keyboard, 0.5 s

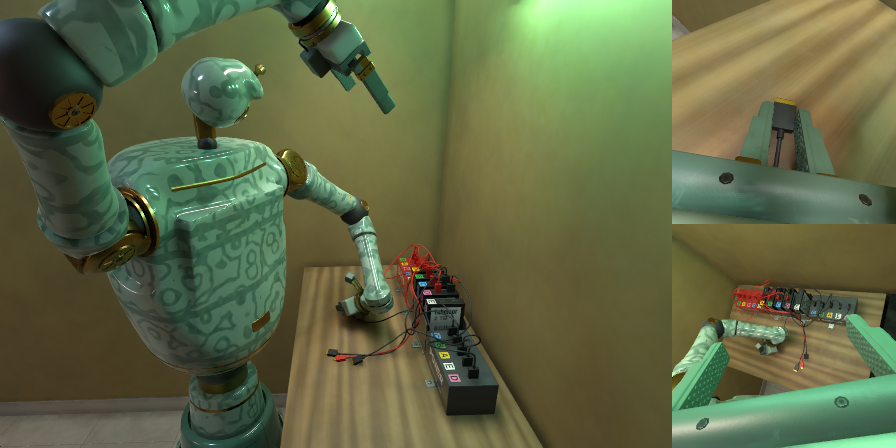R 47 8 633, 53 69 49, 44 27 -86, 110. L 8 685 1086, -49 55 68, 81 -1 59, 21. Base. Camera 700, -1 34 94, 100 2 0

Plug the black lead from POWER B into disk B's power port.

L> d29 r61 s14 k7 e2 l2 x21
